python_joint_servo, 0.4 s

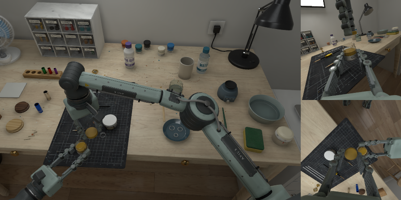R joints 108 10 -89 52 -78 103 -130, 663 -41 144, 1 0 -100, 11 99 1, 40. L joints 61 40 -65 78 157 -47 91, 666 15 68, 18 -98 0, -98 -18 0, 37. Torso joints 199. Camera 234 84 755, 49 -45 -75, -67 -74 1
right.servo_j([1.883, 0.172, -1.558, 0.908, -1.368, 1.801, -2.267])
right.gripper.move(0.040)
left.servo_j([1.069, 0.697, -1.130, 1.359, 2.738, -0.819, 1.592])
left.gripper.move(0.037)
torso.move(0.199)

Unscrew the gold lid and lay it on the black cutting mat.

right.servo_j([1.849, 0.390, -1.595, 1.126, -1.370, 1.751, -1.655])
right.gripper.move(0.001)
left.gripper.move(0.000)
